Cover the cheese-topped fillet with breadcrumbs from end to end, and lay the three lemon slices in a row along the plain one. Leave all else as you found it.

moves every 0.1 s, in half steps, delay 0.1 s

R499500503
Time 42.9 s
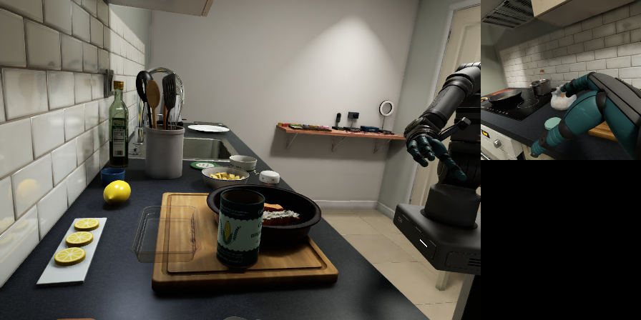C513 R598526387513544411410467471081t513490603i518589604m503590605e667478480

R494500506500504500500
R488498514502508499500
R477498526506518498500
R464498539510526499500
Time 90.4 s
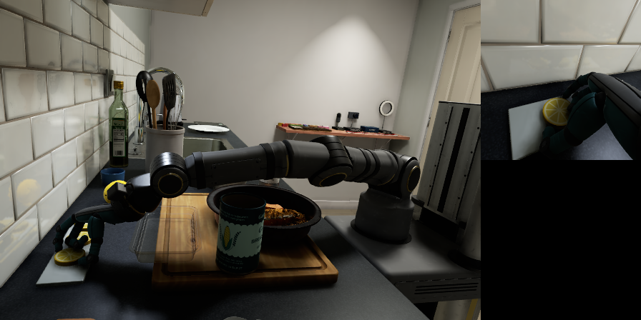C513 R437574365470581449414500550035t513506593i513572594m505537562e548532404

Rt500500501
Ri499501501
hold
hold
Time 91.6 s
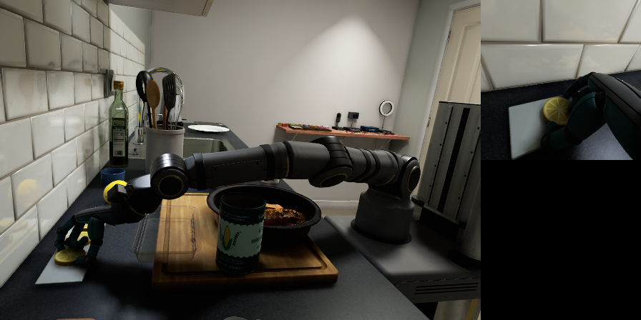C513 R437575365470581450414500550027t514512592i513566592m505537562e548532404

Rt500503499i500498499
Ri500498500m500500499
hold
hold
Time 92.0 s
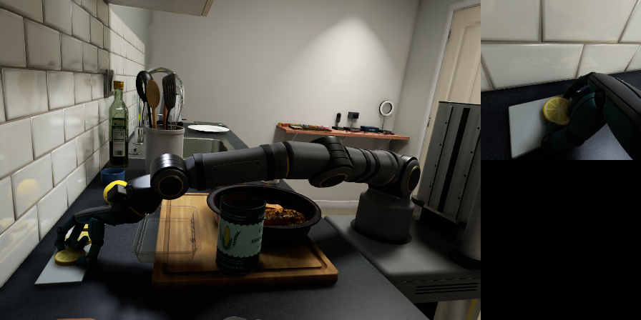C513 R437575365470581450414500550027t513512591i513567591m505537561e548532404

hold
hold
hold
hold
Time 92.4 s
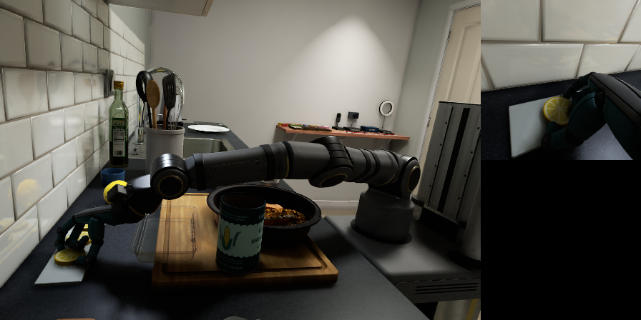C513 R437575365470581450414500550027t513512591i513567591m505537560e548532404

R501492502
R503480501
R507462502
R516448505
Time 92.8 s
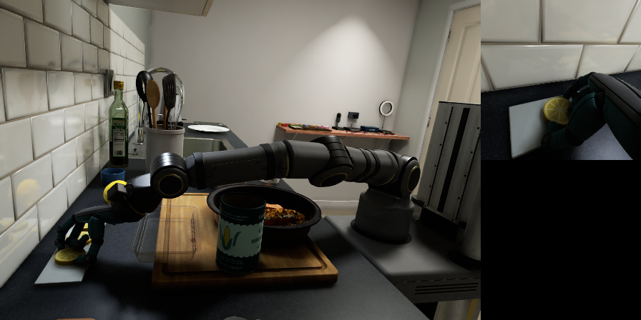C513 R437574365470581450414500550027t513513590i513567592m505537560e549532404

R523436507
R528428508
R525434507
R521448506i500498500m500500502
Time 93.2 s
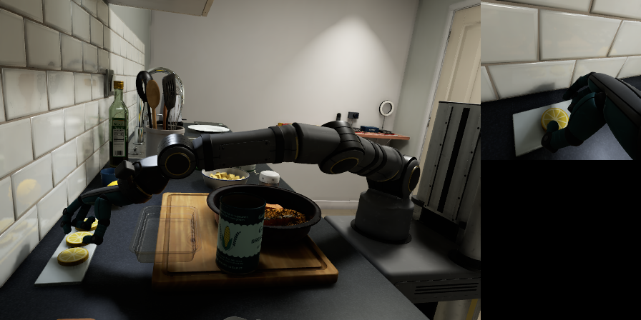C513 R440564366470581449414500550025t513514590i513566591m505537560e553523402

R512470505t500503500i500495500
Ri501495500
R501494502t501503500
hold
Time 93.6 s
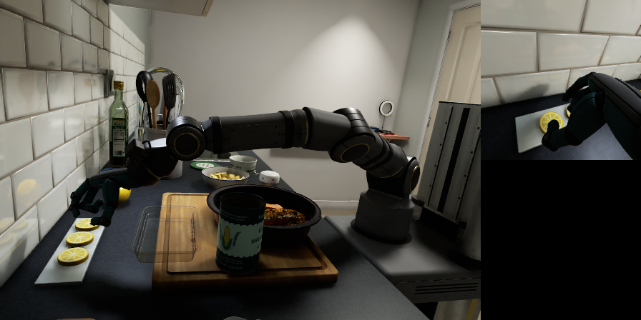C513 R443558366471581449414500550022t513516590i514562592m505537562e556517402

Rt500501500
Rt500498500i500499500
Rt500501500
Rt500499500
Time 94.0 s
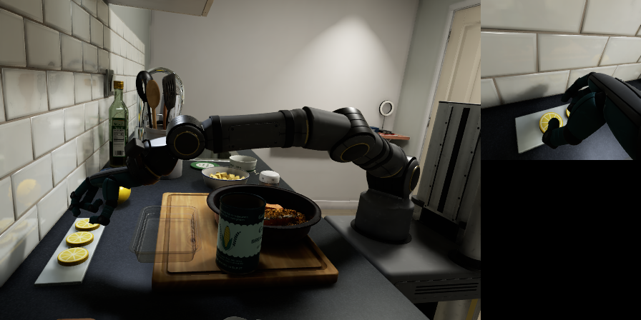C513 R443558366471581450414500550019t514517590i514561592m505537562e556517402

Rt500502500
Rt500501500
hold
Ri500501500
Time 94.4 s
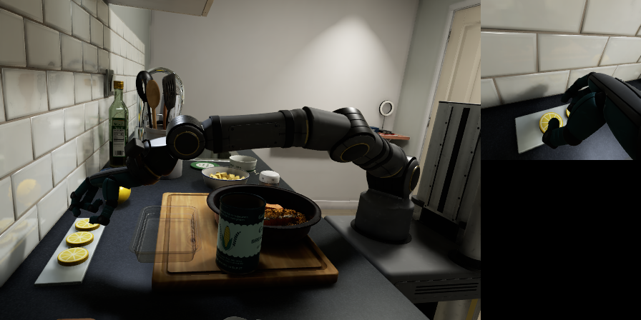C513 R443558366470581450414500550018t514518590i514560592m505537562e556517402

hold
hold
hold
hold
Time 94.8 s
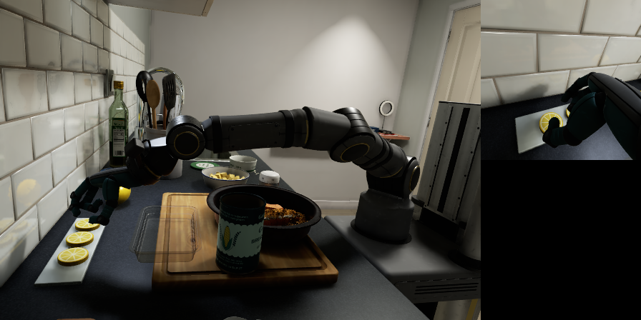C513 R443558366470581450414500550018t514518590i514561592m505537562e556517402

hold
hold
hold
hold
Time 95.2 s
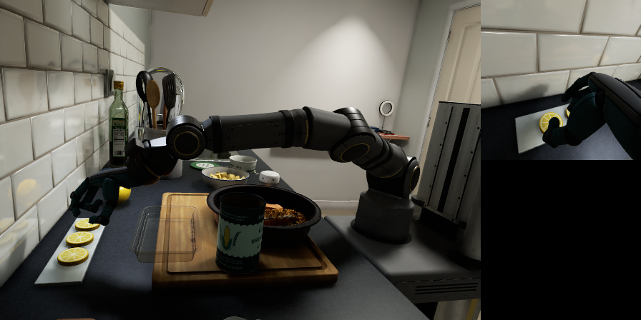C513 R443558366470581450414500550018t514518590i514561592m505537562e556517402

hold
R498508501502500499500t500498500i500501500
R496520501503498497500t499493500i499507500
R492536501505496496500t499489503i499511503
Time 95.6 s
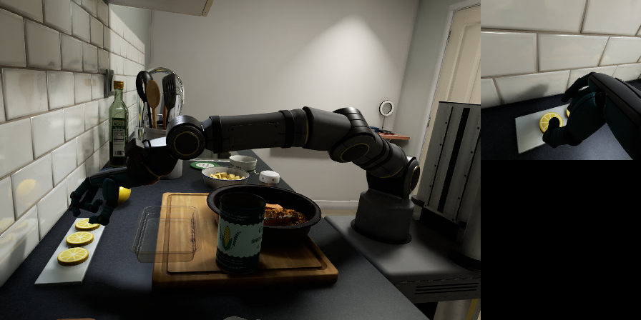C513 R443558366471581450414500550019t514518590i514561592m505537562e556518402

R492546501507496496500
R491542499507496496500
R494534500507496496500
R496520501
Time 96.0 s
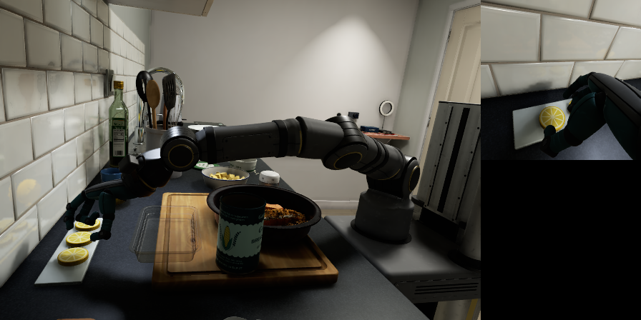C513 R442565366473584452413500549034t513508593i513572594m505537562e553522402

hold
R500502500500500500500
hold
hold
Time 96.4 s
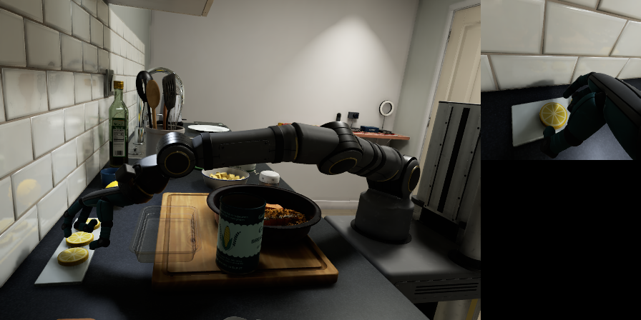C513 R441567366475585454412500548035t513507593i513572595m505537562e551525403

hold
hold
hold
hold
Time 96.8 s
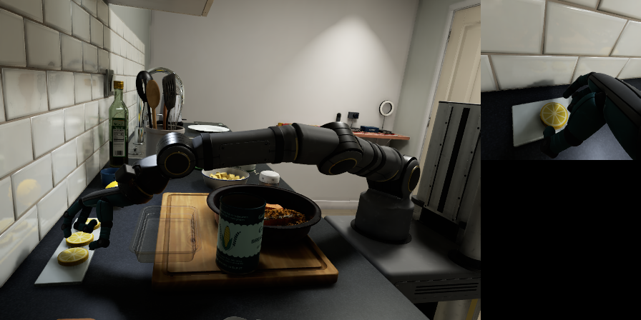C513 R441567366475585454412500548035t513507593i513572595m505537562e551525403

hold
hold
R494512502
R487524500
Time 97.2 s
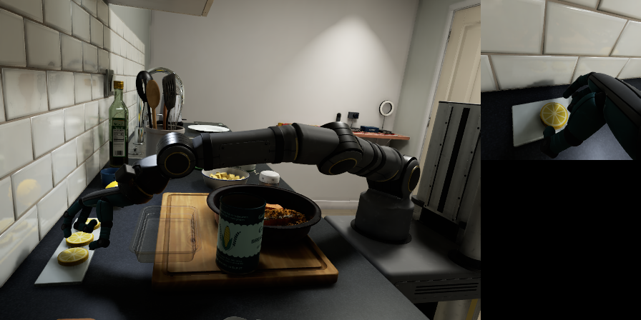C513 R441567366475585454412500548035t513507593i513572595m505537562e551525403

R485536499
R485538499
R489532499
R494526500
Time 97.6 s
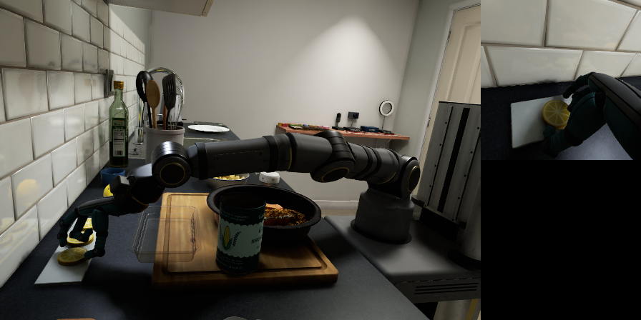C513 R439572365475585454412500548035t513507593i513572595m505537562e549530404

hold
Rt500499500
R498510501t500499500i499500500
hold
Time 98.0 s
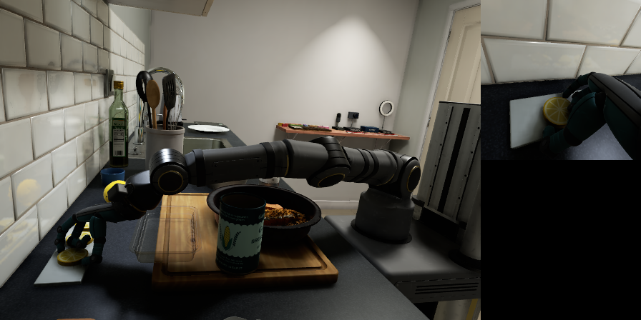C513 R439574365474585453412500548035t514507593i514572594m505537562e548533405

hold
hold
Ri498501501
Rt499500501
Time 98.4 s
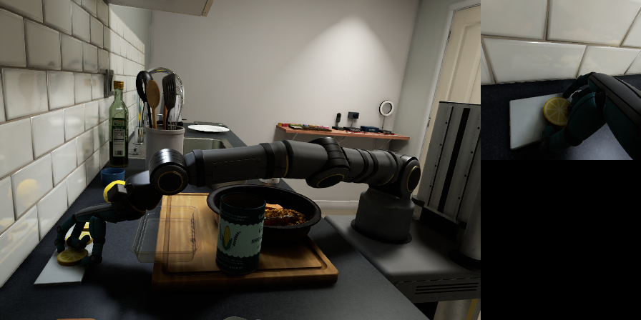C513 R438575365474585453412500548035t514506593i513572594m505537562e547533405

hold
Rt499502499i499498498
Rt500509498i501492498
Rt500508499i500498500
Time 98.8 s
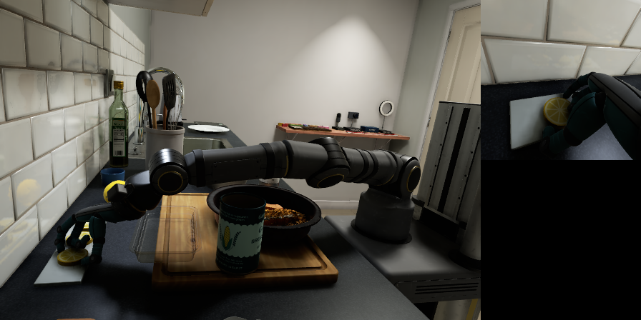C513 R438574365474585453412499547035t514507593i513572594m505537562e547533405

Rt499501499m500500499
Rt498499499i499501499
Rt499499499
hold
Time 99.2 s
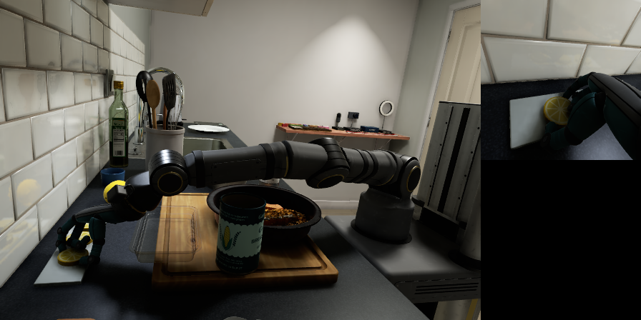C513 R438575365474585454412500548028t514511591i513568592m505537562e547533405

Rt499502500i500499500
hold
hold
hold
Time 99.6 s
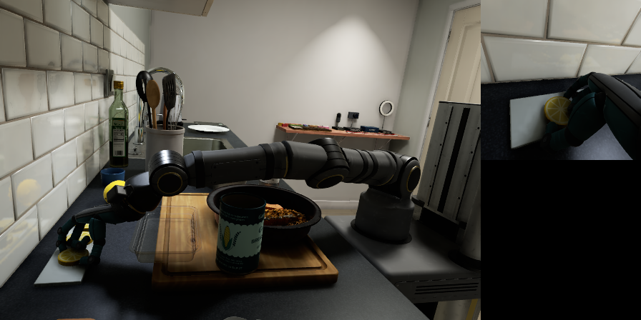C513 R438575365475585453412500548028t514512591i513568591m505537561e547533405

hold
hold
R501494502
R501484502
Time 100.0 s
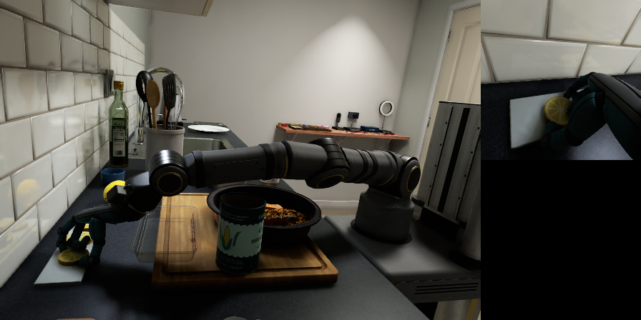C513 R438575365475585453412500548028t514512591i513567591m505537561e547533405

R505468503
R512452505
R521440506
R528432508
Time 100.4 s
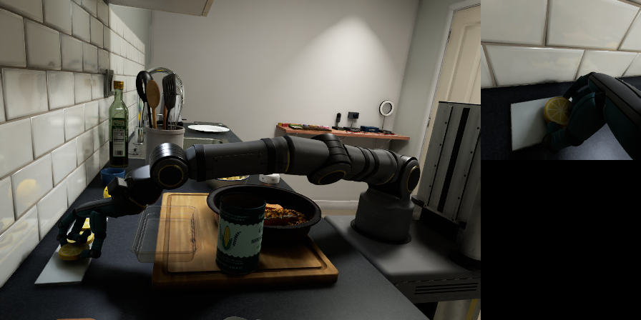C513 R439571365475585453412500548027t513512591i513567591m505537561e548530405

R528434508
R525442507
R516462505
hold
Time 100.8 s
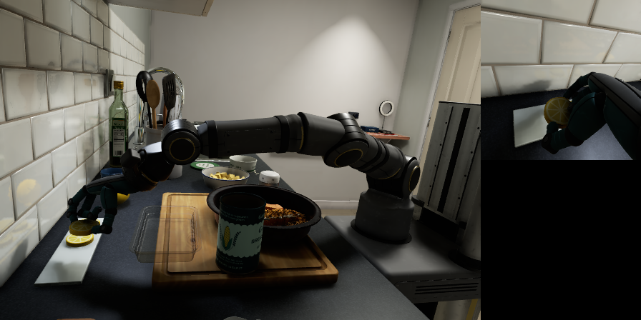C513 R443560366475585453412500548027t513512591i513567591m505537561e554519402

hold
hold
hold
hold
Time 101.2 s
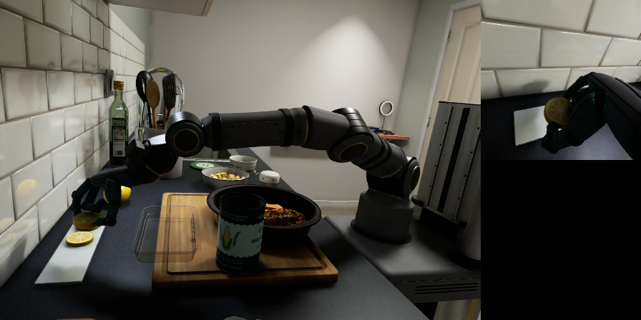C513 R444558366475585454412500548027t513512591i513567591m505537561e555517402

hold
hold
hold
hold
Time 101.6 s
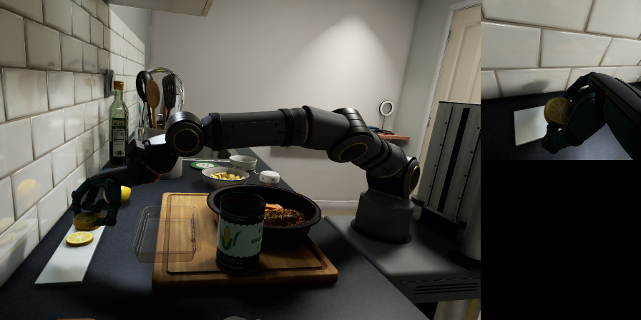C513 R444558366475585454412500548027t513512591i513567591m505537561e555518402

hold
hold
hold
hold
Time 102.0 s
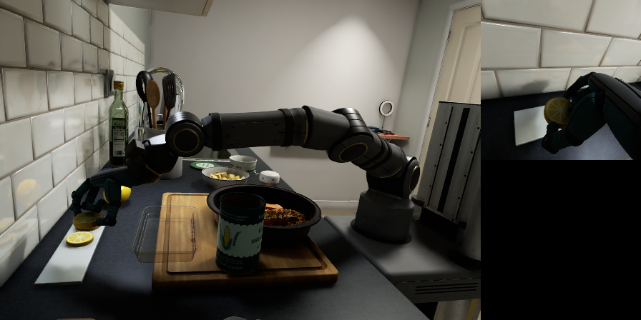C513 R444558366475585454412500548027t513512591i513567591m505537561e555518402

hold
R509498510500506500500
R523498518500512500500
R541496531500522500500
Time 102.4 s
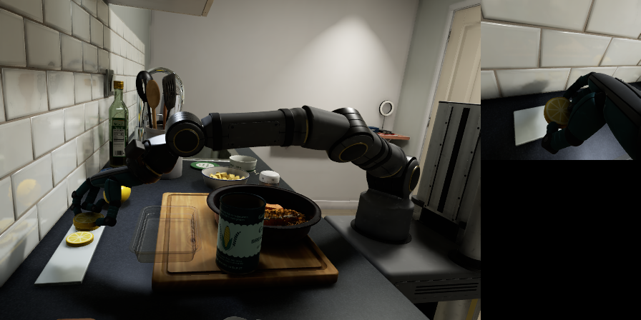C513 R445558367475585454412500548027t513512591i513567591m505537561e556517402

R558496544501530497500
R570494555501538497500
R579494563501544497500
R584494566501546497500t501501500
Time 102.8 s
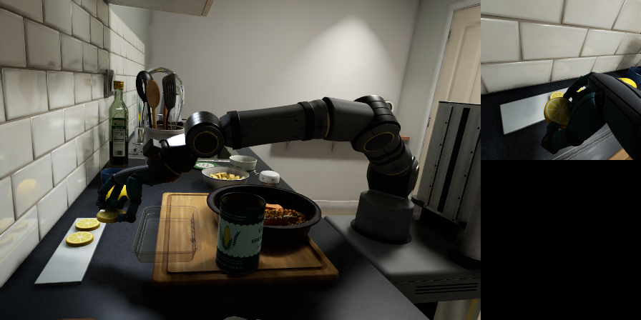C513 R453558373468585458421501561027t513512591i513567591m505537561e566510397

R584494568501546497500e586486460
R584492568501548497500e583494463
R584492568501548497500e578502467
R584492568501548497500e574504475
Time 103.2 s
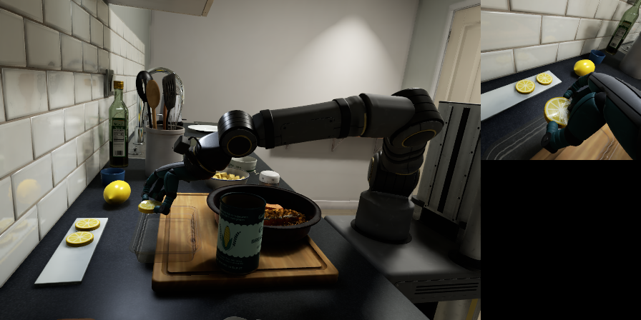C513 R467557384459586468440501580027t514513591i513567591m505537561e581506390

R584494566501548497500e567506479
R584494566503546497500t499500500e563508480
R584494566503546497500i500499500
R581494564503546497500
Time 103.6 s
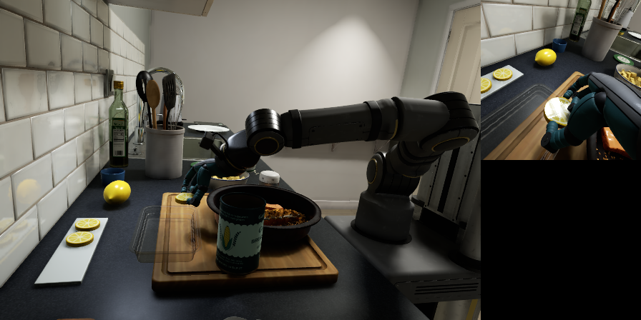C513 R481556395453586480463502593027t514513591i513567591m505537561e592506387

R579496563501546497500
R573496559501542497500
R568500554501540497500
R557514547503534497500
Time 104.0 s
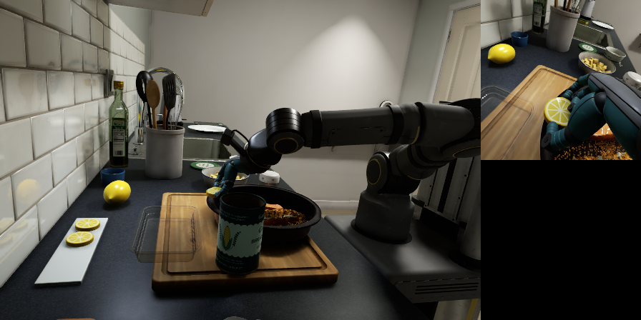C513 R495555406451587493488501599027t513512591i513567591m505537561e601508384

R546530538501528497500
R529542524501518497500
R517546515
R507540508
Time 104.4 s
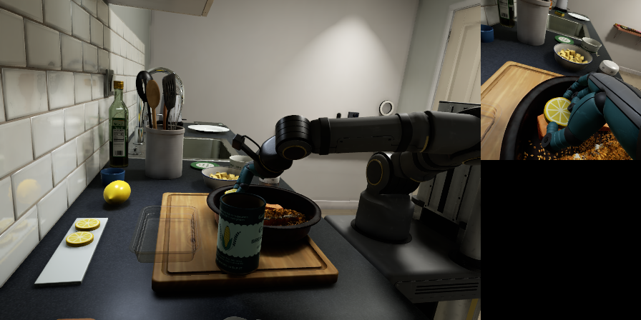C513 R503559413451587502506501600027t513512591i513567591m505537561e605511383

R501530504500502500500
R499518503
hold
Rt501501500
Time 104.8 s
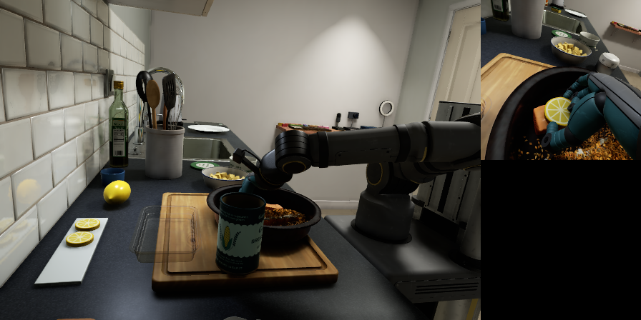C513 R504565414451587503507500600027t513512591i513567591m505537561e605513382

hold
hold
hold
hold
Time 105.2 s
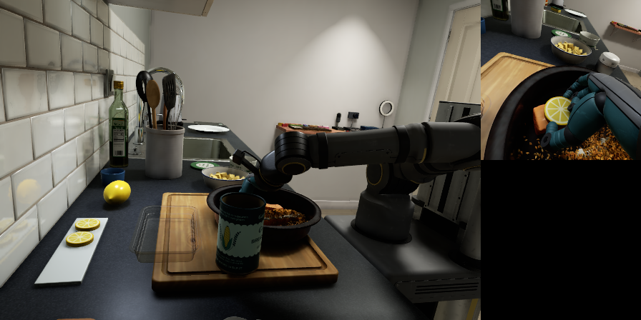C513 R504565414451587503508500600027t513512591i513567591m505537561e605513382

R498502501
hold
hold
hold
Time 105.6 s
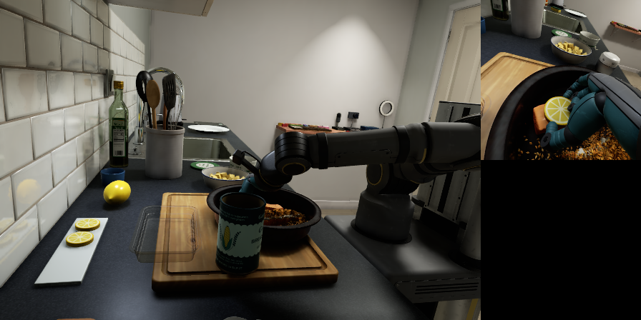C513 R504565414451587503507500600027t514512591i513567591m505537561e605513381

hold
hold
hold
hold
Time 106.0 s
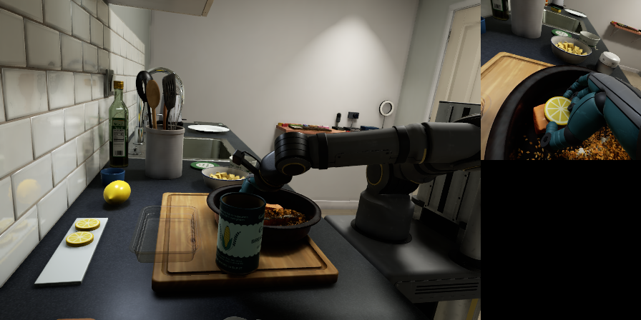C513 R504565414451587503507500600027t514512591i513567591m505537561e605513381

hold
hold
hold
hold
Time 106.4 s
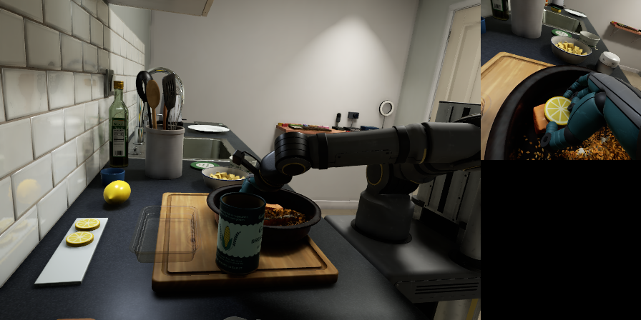C513 R504565414451587503507500600027t514512591i513567591m505537561e605513381

Rt499501500
hold
R496498501t500499500i500501500
R496496501
